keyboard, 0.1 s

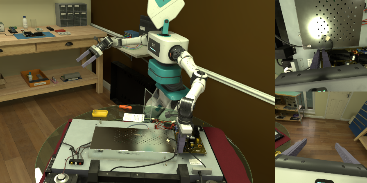R -379 622 1802, -72 57 -39, -47 0 88, 128. L 266 795 1057, 0 100 0, -8 0 100, 11. Base. Camera 888, 3 42 91, 100 -6 0

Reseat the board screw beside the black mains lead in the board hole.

L> x11
